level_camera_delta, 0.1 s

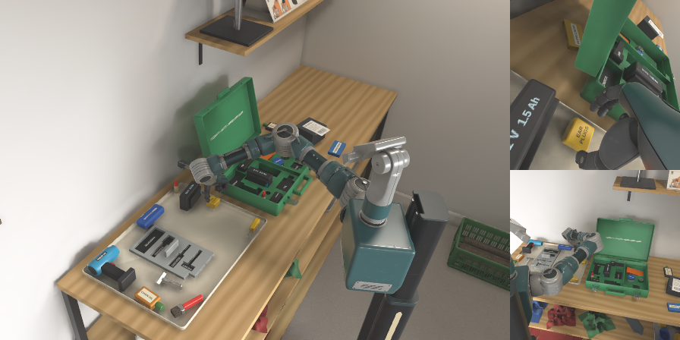R -78 1223 1363, 0 100 0, 49 0 87, 59, tips 15 10 124, 24 84 125, 6 84 126, -10 40 66, -21 39 59. Base. Camera 1284, 4 62 78, 100 -7 0

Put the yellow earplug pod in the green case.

R500522500501500500496t500503500i499497500m500497500r500500500l500500500 B500500500
